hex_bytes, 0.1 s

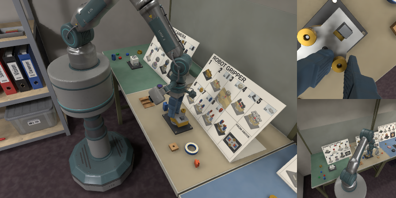R 108 632 661, -9 99 -11, -60 -14 -79, 21. Base. Camera 706, 0 63 77, 100 0 0

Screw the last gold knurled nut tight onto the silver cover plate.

8008008008078077F7D39800800800
